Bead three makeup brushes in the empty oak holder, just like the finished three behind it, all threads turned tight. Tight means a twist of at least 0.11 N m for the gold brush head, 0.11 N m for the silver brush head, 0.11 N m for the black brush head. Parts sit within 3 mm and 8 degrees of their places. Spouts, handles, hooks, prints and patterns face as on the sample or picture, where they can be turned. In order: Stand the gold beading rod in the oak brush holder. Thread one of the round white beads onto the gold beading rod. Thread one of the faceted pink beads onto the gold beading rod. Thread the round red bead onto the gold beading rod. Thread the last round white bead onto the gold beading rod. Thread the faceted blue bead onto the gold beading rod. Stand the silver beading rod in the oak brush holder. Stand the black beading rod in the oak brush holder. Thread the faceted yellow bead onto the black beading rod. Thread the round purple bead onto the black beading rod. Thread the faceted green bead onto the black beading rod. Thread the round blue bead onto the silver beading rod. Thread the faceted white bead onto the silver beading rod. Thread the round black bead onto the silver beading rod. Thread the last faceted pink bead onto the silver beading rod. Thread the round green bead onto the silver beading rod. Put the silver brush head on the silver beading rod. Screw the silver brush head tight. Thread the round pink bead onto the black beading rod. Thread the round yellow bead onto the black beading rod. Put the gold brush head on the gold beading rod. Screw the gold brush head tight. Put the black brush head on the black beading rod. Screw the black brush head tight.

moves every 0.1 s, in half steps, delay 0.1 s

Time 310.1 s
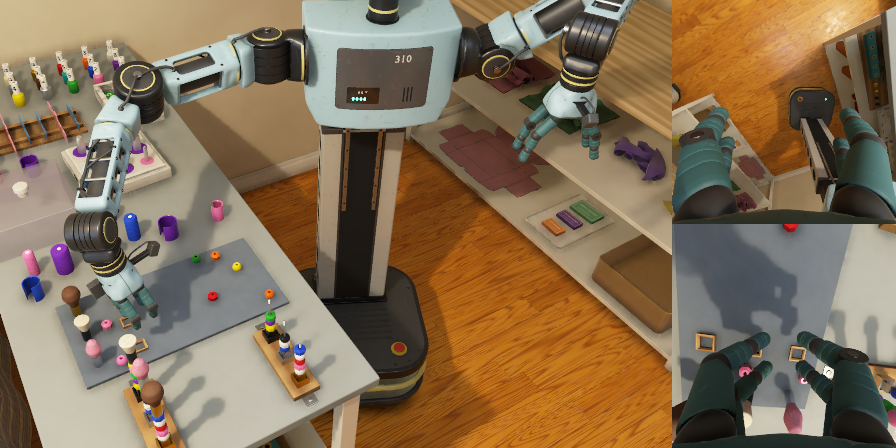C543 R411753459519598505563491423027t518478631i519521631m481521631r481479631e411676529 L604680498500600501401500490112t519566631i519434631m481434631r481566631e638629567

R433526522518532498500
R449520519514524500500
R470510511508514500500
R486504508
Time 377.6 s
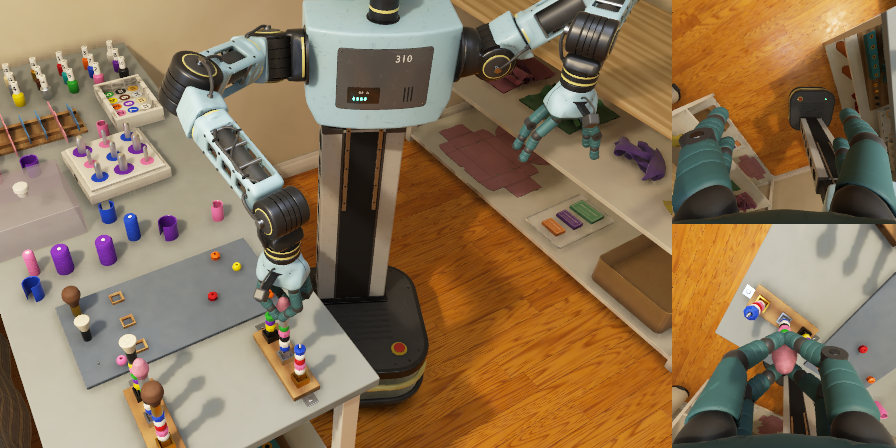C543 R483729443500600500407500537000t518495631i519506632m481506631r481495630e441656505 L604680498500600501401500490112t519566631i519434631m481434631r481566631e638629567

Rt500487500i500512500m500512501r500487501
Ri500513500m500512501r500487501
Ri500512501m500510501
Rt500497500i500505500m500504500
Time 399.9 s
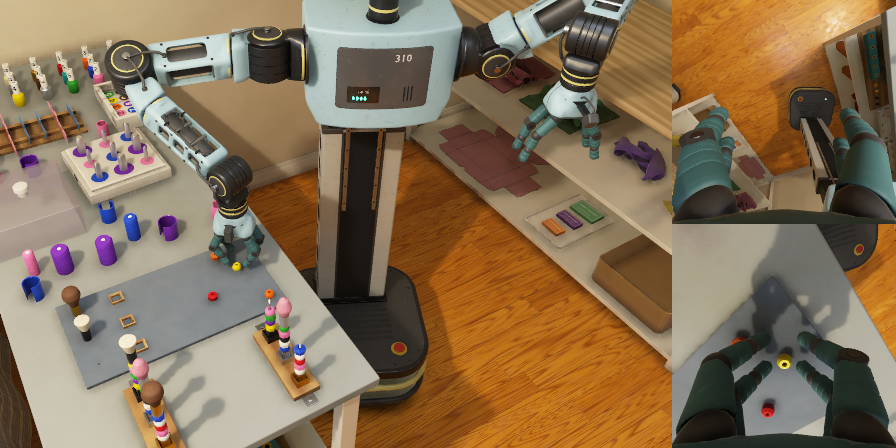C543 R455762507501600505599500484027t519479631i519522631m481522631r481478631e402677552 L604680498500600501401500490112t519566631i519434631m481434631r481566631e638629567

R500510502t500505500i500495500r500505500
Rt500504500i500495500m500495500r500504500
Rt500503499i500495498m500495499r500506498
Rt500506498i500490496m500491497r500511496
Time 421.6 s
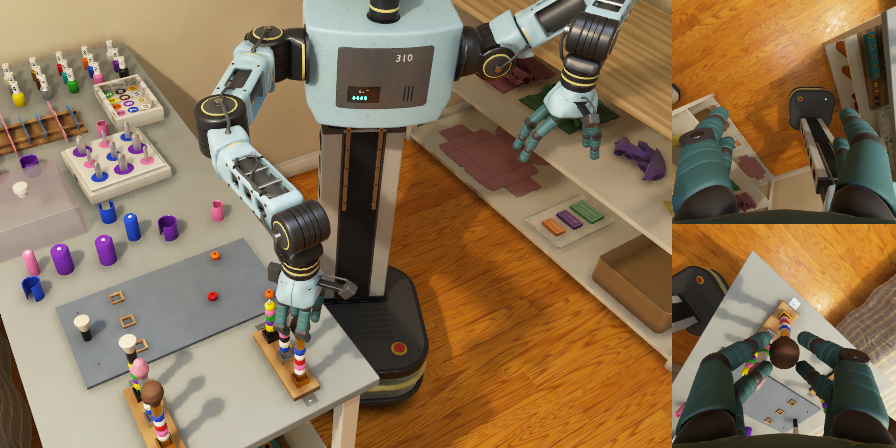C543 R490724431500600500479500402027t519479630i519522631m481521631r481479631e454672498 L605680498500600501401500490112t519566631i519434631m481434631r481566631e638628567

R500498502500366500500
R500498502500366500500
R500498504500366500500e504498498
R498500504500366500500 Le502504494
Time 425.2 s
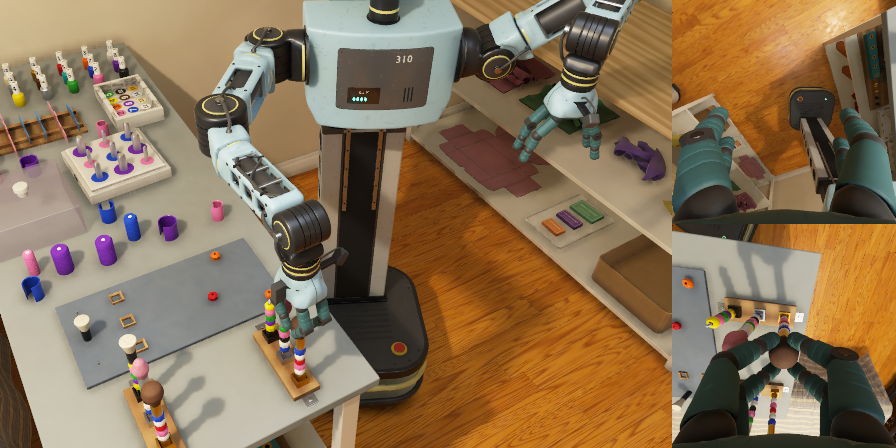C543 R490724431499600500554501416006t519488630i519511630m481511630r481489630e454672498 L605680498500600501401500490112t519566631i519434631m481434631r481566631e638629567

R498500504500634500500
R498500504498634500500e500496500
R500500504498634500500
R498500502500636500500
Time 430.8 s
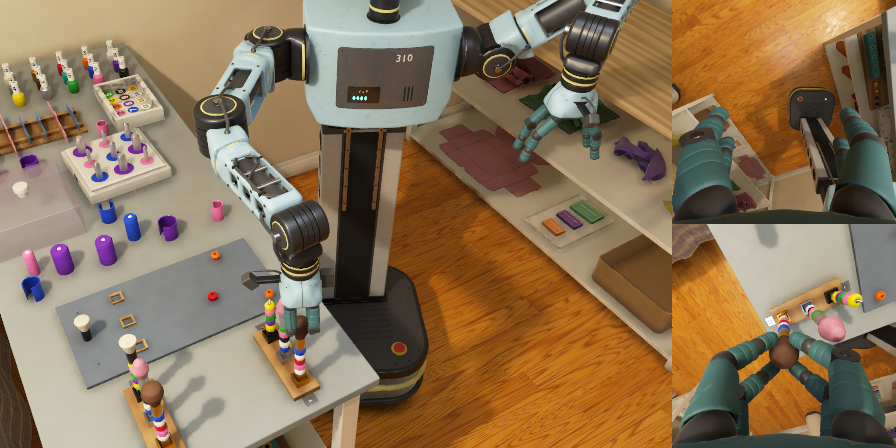C543 R490724430501600500498500600009t519487630i519512630m481512630r481488630e453672498 L605680498500600501401500490112t519566631i519434631m481434631r481566631e638629567

R498498504500634500500
R498498504500634500500
R500498502500634500500
R500498502500634500500e508498498
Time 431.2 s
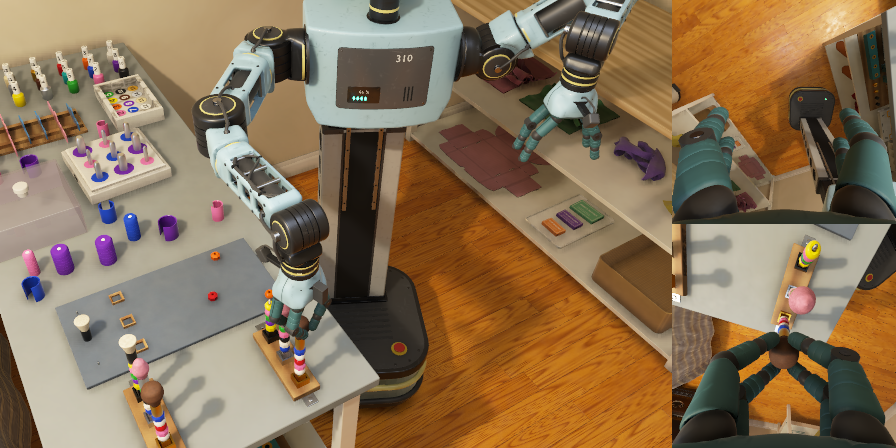C543 R490725431500600500572500569007t519488630i519512630m481511630r481489630e453672498 L605680498500600501401500490112t519566631i519434631m481434631r481566631e638628567

R500498504500634500500
R498498504500634500500
R498498504500634500500
R498498502500634500500e506498498 Le498498498
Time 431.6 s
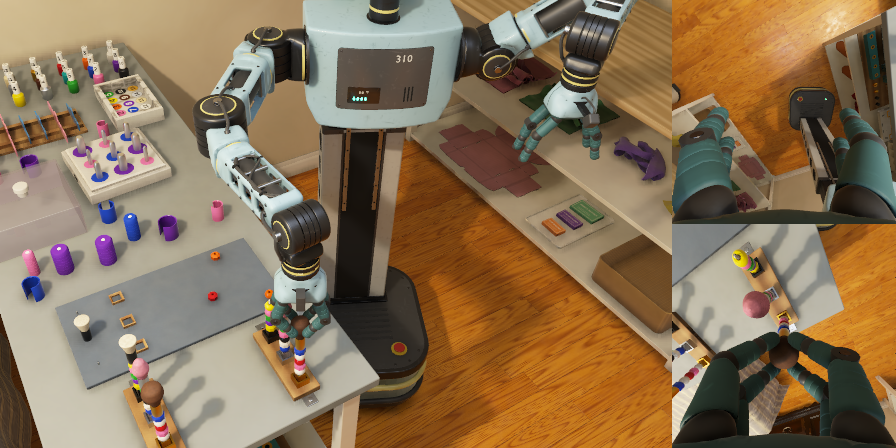C543 R490725431500600500600500493007t519488630i519512630m481511630r481489630e453672498 L605680498500600501401500490112t519566631i519434631m481434631r481566631e638629567

R500498502500634500500
R500498502500634500500
R498498504500634500500
R498498504500634500500e502498500 Le498498498
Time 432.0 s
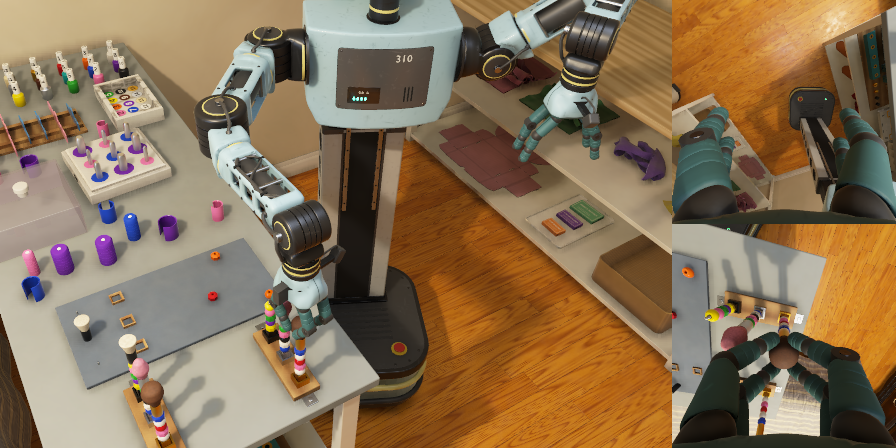C543 R490725430499600500562501422007t519488630i519512630m481511630r481489630e454672498 L605680498500600501401500490112t519566631i519434631m481434631r481566631e638628567

R498498504498634500500
R498498502498634500500
R498498502500636500500
R498498502500636498500e504498500
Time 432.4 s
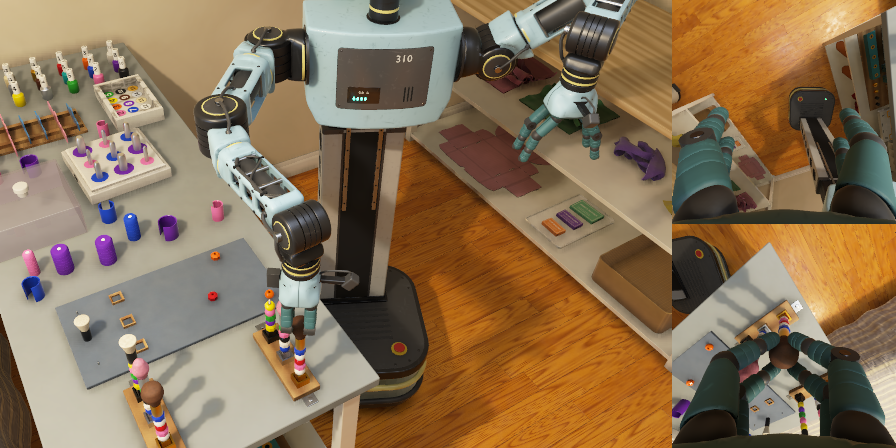C543 R490725431499600500484500401007t519488630i519512630m481511630r481489630e454672498 L604680498500600501401500490112t519566631i519434631m481434631r481566631e638628567

R500500504500634500500
R500498504498634500500
R500498504500634500500
R498498502500634500500e504500500
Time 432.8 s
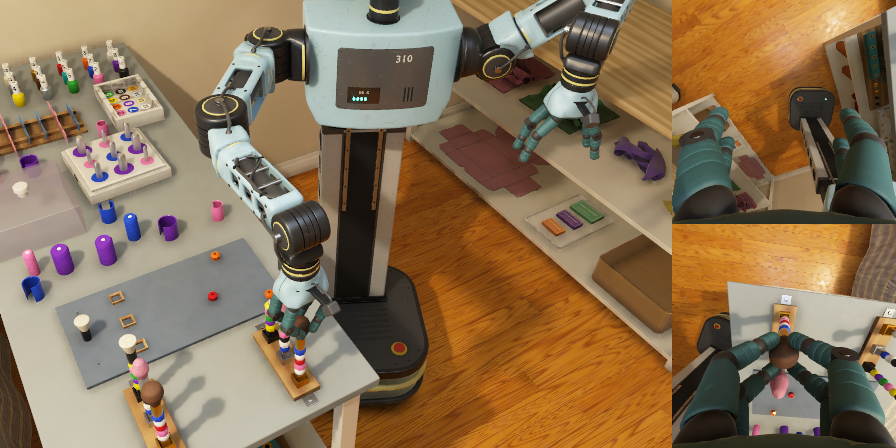C543 R490725431500600501416500446007t519488630i519512630m481511630r481489630e454672498 L605680498500600501401500490112t519566631i519434631m481434631r481566631e638628567

R498498502500634500500 Le502504494
R498498502500634500500
R500498504498634500500e500496500
R500498504500626500500t500504499i500494498m500494498r500508497
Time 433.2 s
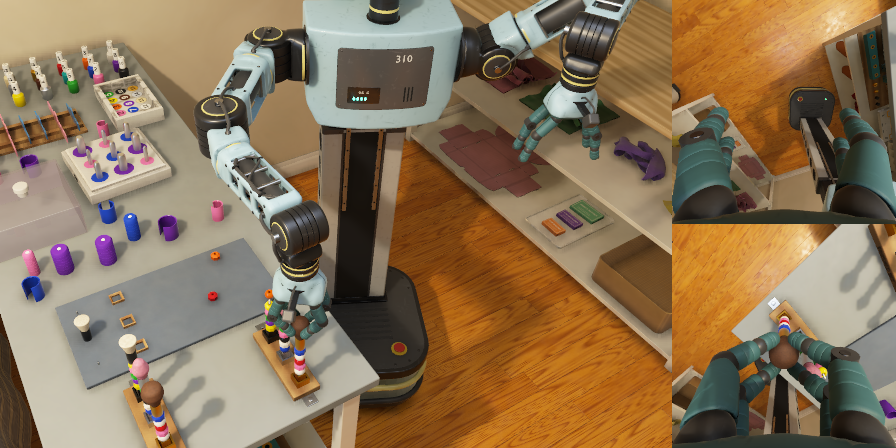C543 R490725430501600501404500526007t519488630i519512630m481511630r481489630e454673498 L604680498500600501400500490112t519566631i519434631m481434631r481566631e638629567

R498498504500588500500t500501499i500498499m500498499r500503499
R498498502500544500500t500499500i500501500m500501500r500499500
Rt500497500i500503500m500503500r500497500
Rt500495500i500505500m500505500r500495500
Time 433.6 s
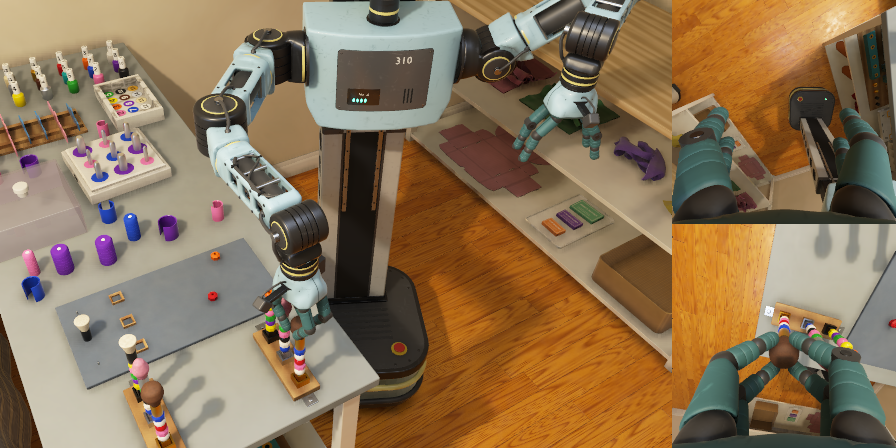C543 R490724431501600500427500569010t519487630i519513630m481512630r481488631e453672498 L604680498500600501400500490112t519566631i519434631m481434631r481566631e638630567

Rt500492500i500508500m500508500r500491500
Rt500493501i500508501m500507501r500492500
Ri500504501
Rr500498501
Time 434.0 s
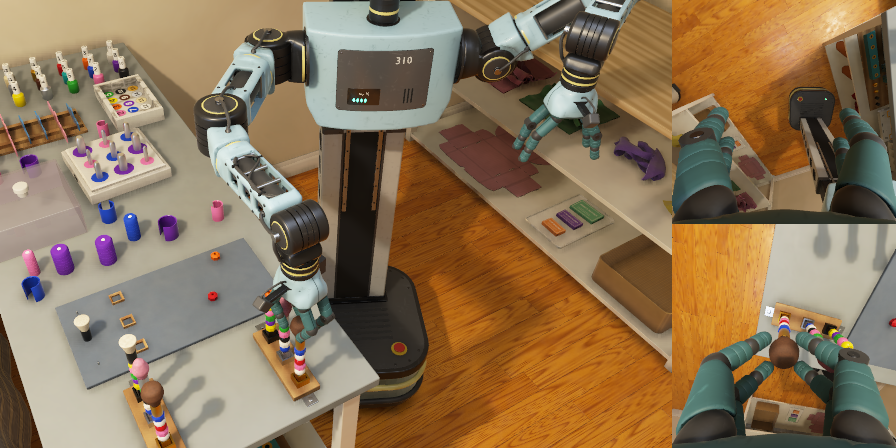C543 R490724430500600500428500569025t519479630i519521630m481520630r481479631e453672498 L605680498500600501401500490112t519566631i519434631m481434631r481566631e638630567

hold
hold
R500500504500454500500
R500500504500408500500
R498500504500376500500
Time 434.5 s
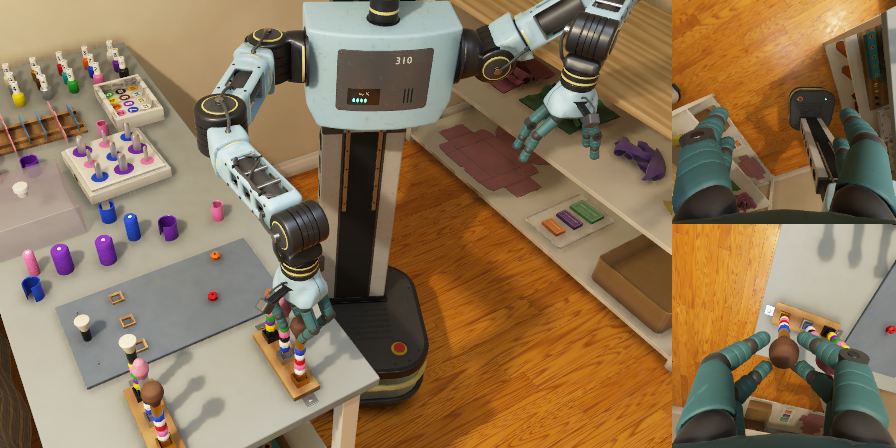C543 R490725431500600500418500557027t519478631i519521631m481521631r481478631e454672498 L605680498500600501401500490112t519566631i519434631m481434631r481566631e638630567

R498498502500368500500e508498496
R498498502500366500500
R500498502500366500500
R498500504500366500500
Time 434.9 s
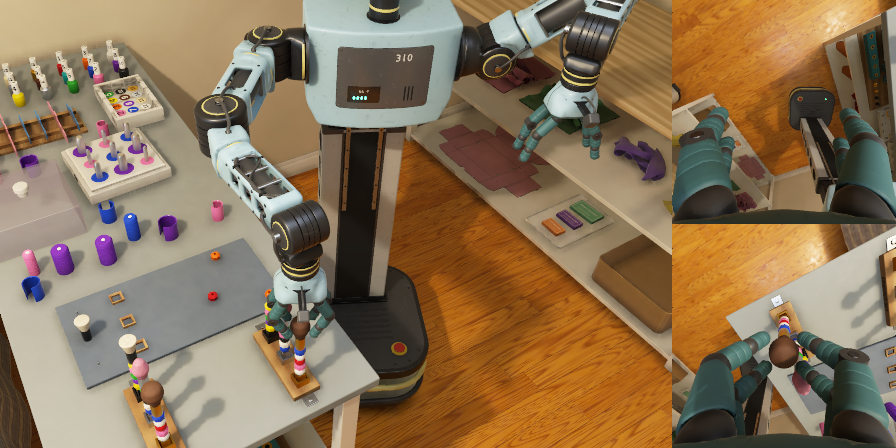C543 R490724430500600501402500480027t519478631i519521631m481521631r481478632e454672498 L605680498500600501401500490112t519566631i519434631m481434631r481566631e638628567

R498500504500366500500
R498500504500366500500e502496500 Le496500496
R498500502500366500500
R498498502500366500500
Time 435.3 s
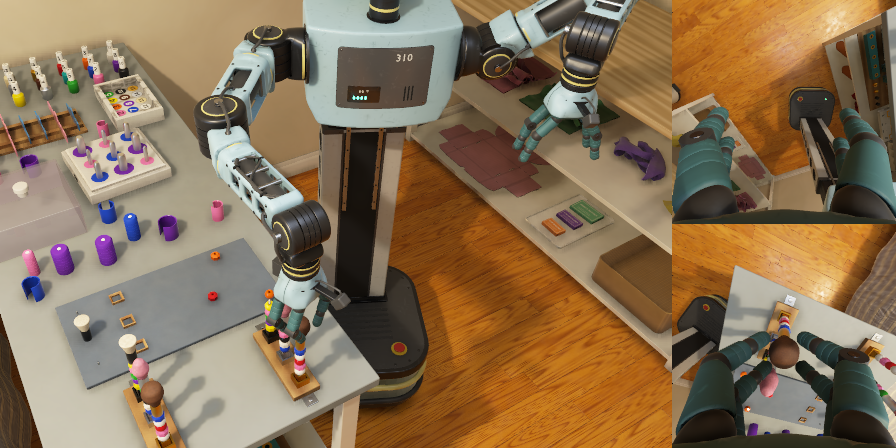C543 R490725431499600500449500414027t519478631i519521631m481521631r481478632e454673498 L605680498500600501401500490112t519566631i519434631m481434631r481566631e638628567

R500498502500366498500
R500498502500366500500
R500498502500366500500e504498500 Le496498496
R498498504500366500500
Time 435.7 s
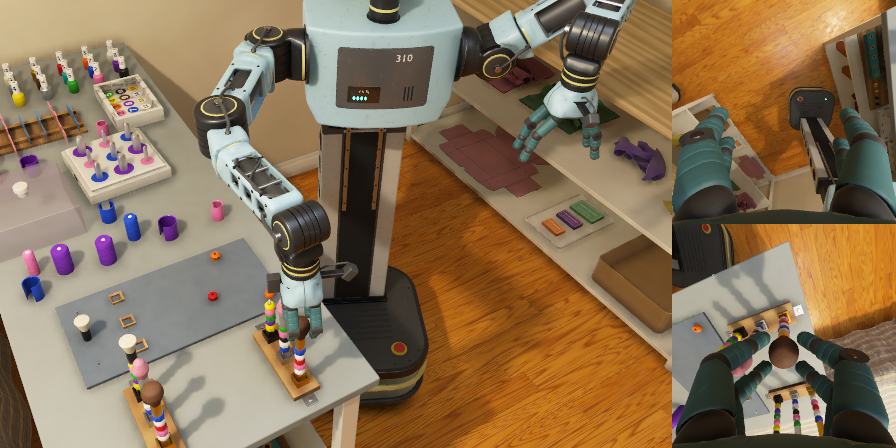C543 R490724430500600500530500405027t519478631i519521631m481521631r481478632e454673498 L605680498500600501401500490112t519566631i519434631m481434631r481566631e638629567

R498498504500366500500
R498498502500366500500
R500500502500366500500e506496500
R500500502500366500500
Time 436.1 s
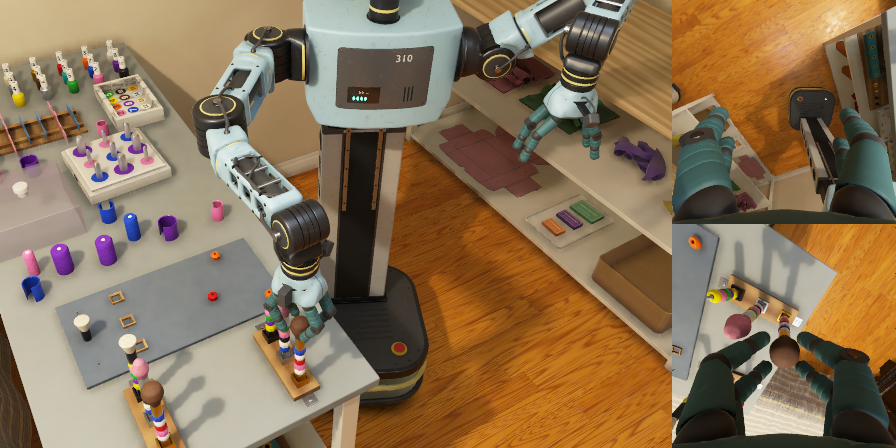C543 R490724430500600500591500458027t519478631i519521631m481521631r481478632e453673498 L604680498500600501401500490112t519566631i519434631m481434631r481566631e638628567

R500498502500366500500
R500498504500366500500
R500500504500366500500
R498500504500366500500e506498496
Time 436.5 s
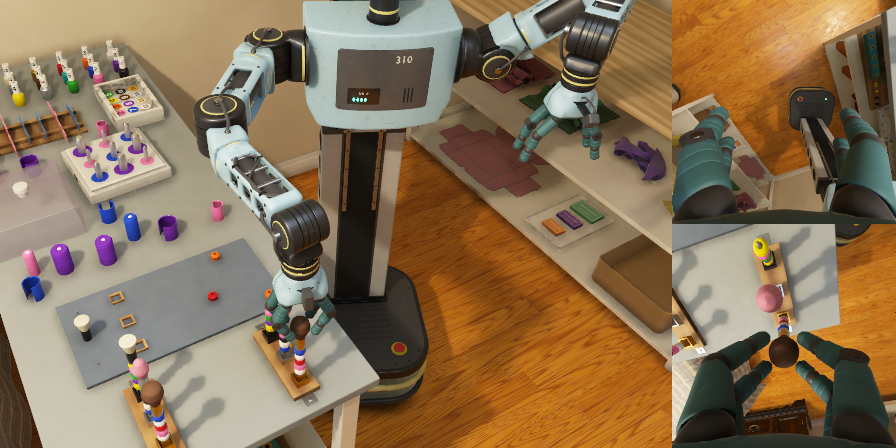C543 R490724431500600500592500539027t519478631i519521631m481521631r481478632e453672498 L605680498500600501401500490112t519566631i519434631m481434631r481566631e638629567

R498498502500366500500
R498498502498366500500
R498500502498366500500t499505500i500495500m500495500r500507499
R498498502498366500500i500496500m500496500r500505499
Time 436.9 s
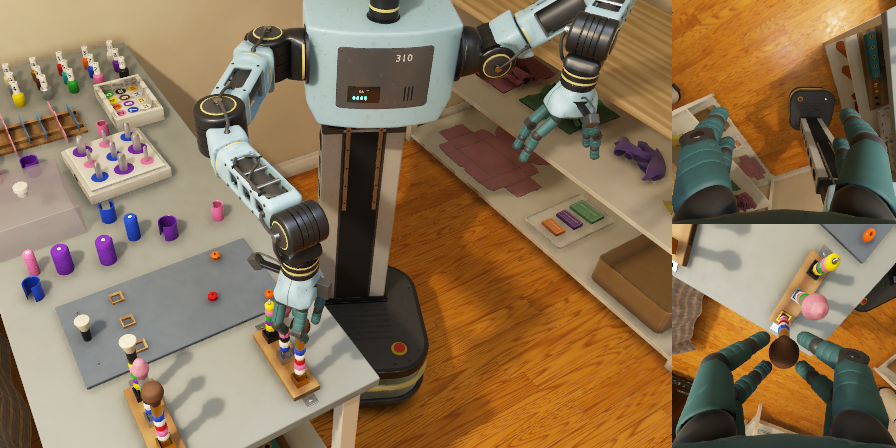C543 R490725431501600500533500594027t519478631i519521631m481521631r481478631e453672498 L605680498500600501401500490112t519566631i519434631m481434631r481566631e638628567

R500498504500374500500t500504499i500494499m500494499r500508498e508498498
R500500504500412500500t500504500i500496500m500497500r500504500
R500500504500456500500t500504500i500496500m500496500r500504500
R498500502i500496501m500497501r500503501
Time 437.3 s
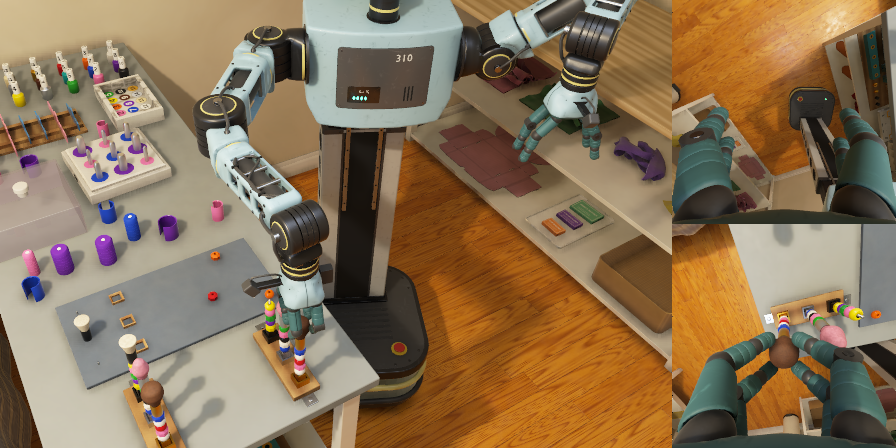C543 R490725431501600500469500595016t519484630i519516631m481516630r481485630e453672498 L604680498500600501401500490112t519566631i519434631m481434631r481566631e638628567

R498500502500506500500t500499500i500501500m500496500r500499500
R498500502500546500500t500502500i500497499m500497499r500503499
R498502502500590500500t500505498i500492497m500493497r500508497
R498500502500622500500t500506498i500491497r500509497e502498500 Le496500496
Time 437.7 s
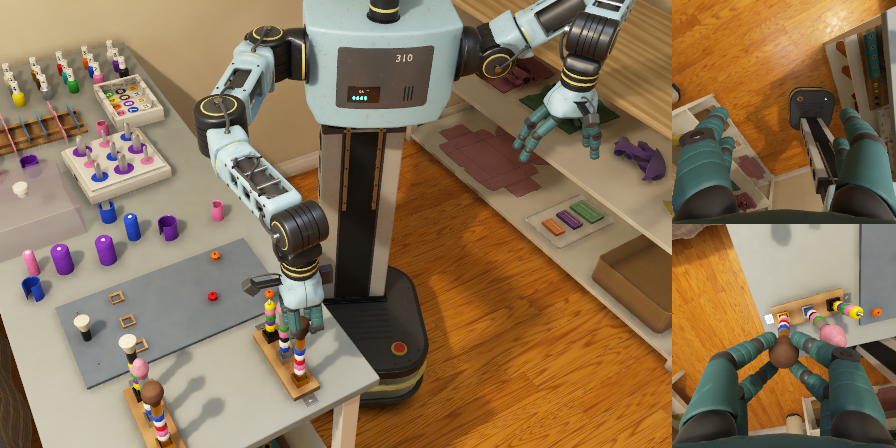C543 R490725431501600500479500598013t519485631i519514631m481513631r481486631e453672498 L605680498500600501401500490112t519566631i519434631m481434631r481566631e638628567

R498500504500632500500t500506498i500491497m500493497r500509497
R500500504500634500500t500506498i500491496m500492496r500509496
R500500504500634500500i500490496m500490496r500510496
R500500502500634500500
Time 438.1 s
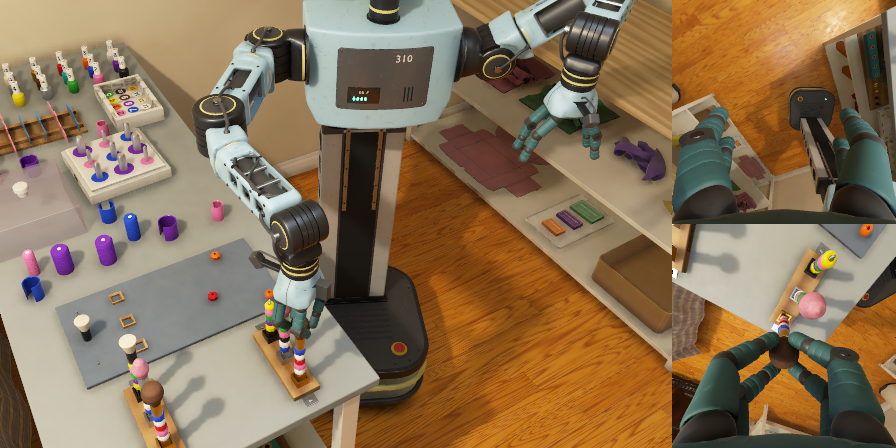C543 R490725431500600500556500583008t519488630i519512630m481511630r481489630e453672498 L605680498500600501401500490112t519566631i519434631m481434631r481566631e638628567

R500500502500634500500m500492497e508496498
R500500502500634500500
R498500502500634500500
R498500502500634500500
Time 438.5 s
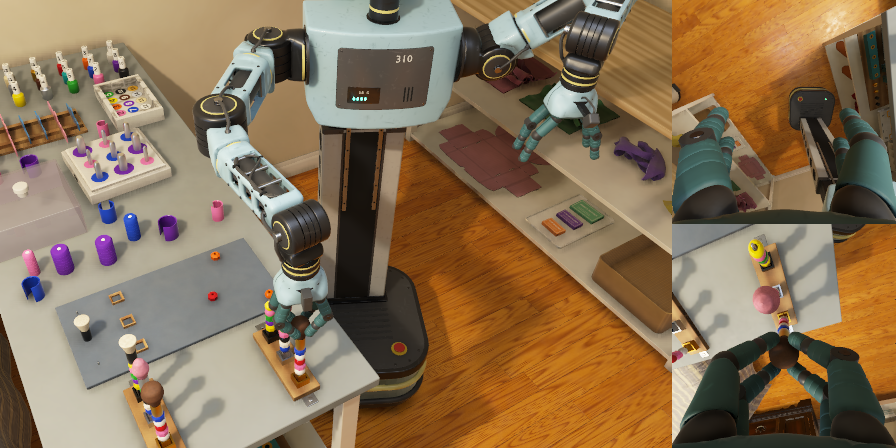C543 R490725431500600500599500514008t519488630i519512630m481511630r481489630e453672498 L605680498500600501401500490112t519566631i519434631m481434631r481566631e638628567

R498500504500634500500
R498500504500634500500e506498498
R498500504500634500500
R498498502500634500500
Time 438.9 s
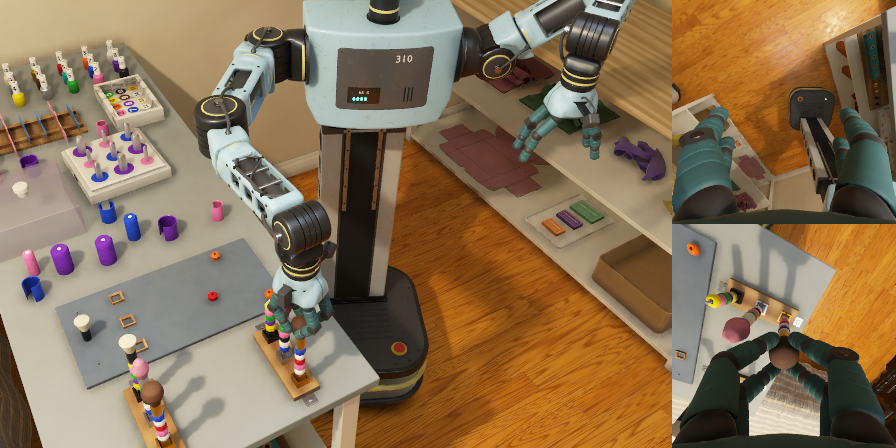C543 R490725431499600500583501445008t519488630i519512630m481511630r481489630e454673498 L605680498500600501401500490112t519566631i519434631m481434631r481566631e638628567

R498500502498634500500
R498500502498634500500e504500498
R498500502498634500500
R498498502500634498500
